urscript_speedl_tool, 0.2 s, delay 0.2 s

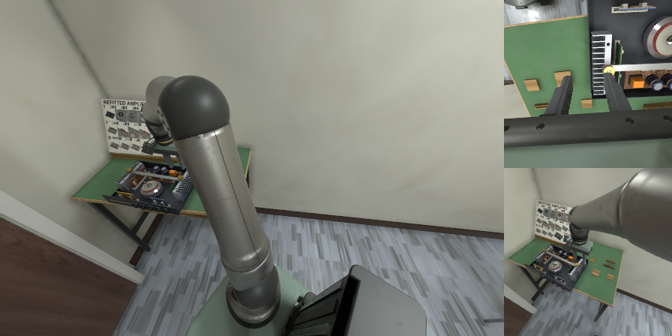R -303 468 493, -1 100 0, -99 -1 15, 40. Camera 687, 0 70 71, 100 0 0

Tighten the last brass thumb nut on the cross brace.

halt
